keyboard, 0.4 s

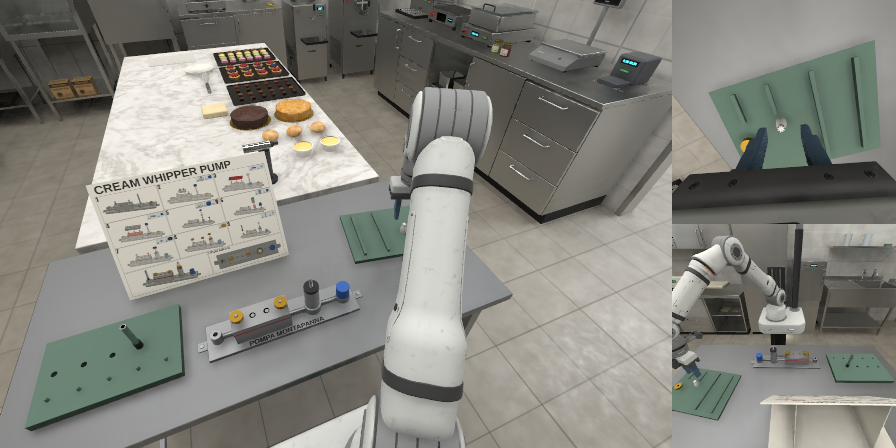R 202 622 705, -1 100 0, -100 -1 -1, 42. Base. Camera 715, 0 68 73, 100 0 0

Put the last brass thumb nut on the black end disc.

> d37 f11 w31 q15
